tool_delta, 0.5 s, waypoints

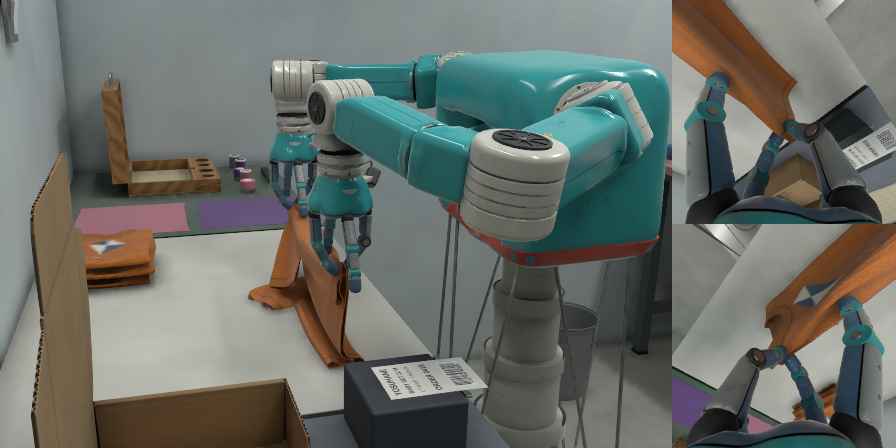R -74 337 1274, 0 100 -1, -97 0 -25, 0, tips 0 -4 123, 75 0 122, 0 9 123, -76 0 122. L 6 336 937, 0 100 -1, 97 1 25, 0, tips 0 7 124, 76 0 122, 0 -6 124, -76 0 122. Base. Camera 484, 0 28 96, 100 0 0

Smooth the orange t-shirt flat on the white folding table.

R500490496500500500500t500528476i500500500m500462464r500500500 L500511495500500500501t500469475i500500500m500540461r500500500 B500500500
